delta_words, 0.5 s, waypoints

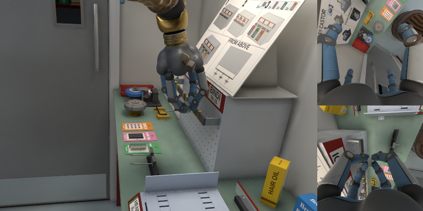R 99 278 709, 26 97 5, -80 19 57, 17, tips 0 -19 177, 19 0 177, 1 18 177, -18 0 177. L -39 15 1190, 0 100 0, -1 0 -100, 195, tips 0 110 179, 110 0 179, 0 -110 179, -110 0 179. Base. Camera 492, 2 37 93, 100 -6 0

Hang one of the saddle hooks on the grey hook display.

R right 29 up 9 away 14 cw 1 close 15t500503499i495496497m497496498r504502498 L right 0 tipaway 0 B500500500
